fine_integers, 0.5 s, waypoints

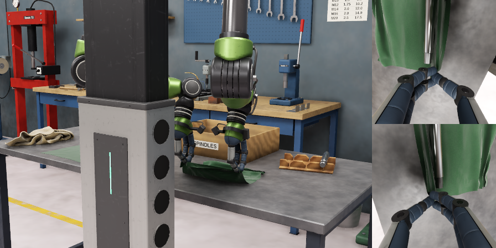R 255 -130 66, 20 1 -98, 98 8 20, 0, tips 0 -8 145, 12 0 146, -12 3 147. L 236 65 66, 20 2 -98, -98 -7 -20, 0, tips 0 4 144, 12 -3 147, -12 0 146. Base. Camera -1011 -862 458, 79 59 -17, 60 -80 0
25489,-12965,6587,20307,22027,2194,0,0,-822,14542,1151,19,14649,-1152,284,14714,23616,6542,6566,-21913,20299,-2045,0,0,390,14435,1151,-298,14679,-1152,-33,14580,0,0,0

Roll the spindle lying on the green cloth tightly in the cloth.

30495,-12566,5434,20512,22240,1845,0,0,1270,13411,1151,-1452,13845,-1151,-1409,13868,28631,6960,5509,-22130,20493,-1669,0,0,-1398,13434,1152,1240,13898,-1152,1241,13905,15,-1,0
